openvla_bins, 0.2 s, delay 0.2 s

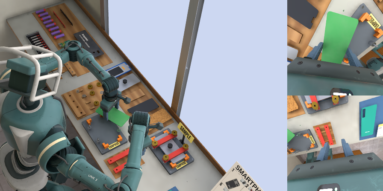R -20 227 1590, -4 64 76, 53 66 -53, 40. L -159 83 1849, -5 64 77, -55 62 -55, 75. Base. Camera 1545, 5 -64 -77

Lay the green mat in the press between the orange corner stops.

128 128 128 128 128 128 94 120 146 127 126 142 146 168 128 128 128
